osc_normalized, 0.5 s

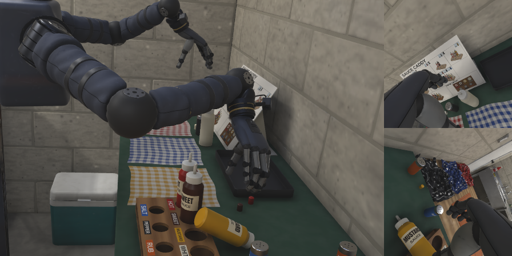R 474 -493 191, -27 -5 -96, 27 -96 -3, 78, tips 15 0 125, 21 93 126, 4 94 126, -12 94 122, -28 95 107. L 577 144 318, 0 0 -100, -100 0 0, 96, tips 15 12 123, 21 -106 124, 4 -106 125, -13 -107 122, -28 -104 102. Base. Camera 33 -1267 605, 35 88 -33, 94 -34 9

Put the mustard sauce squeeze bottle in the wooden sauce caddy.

[0.164, -0.003, -0.285, -0.043, 0.212, -0.413, -0.63, 0.000, -0.015, -0.004, 0.000, 0.014, 0.002, 0.000, 0.004, 0.000, 0.000, 0.000, 0.000, 0.000, 0.000, 0.000, 0.000, 0.000, 0.000, 0.000, 0.000, 0.000, -1.00, 0.000, 0.000, 0.000, 0.000, 0.000, 0.000, 0.000, 0.000, 0.000, 0.000, 0.000, 0.000, 0.000, 0.000, 0.000, 0.000, 0.000, 0.000]
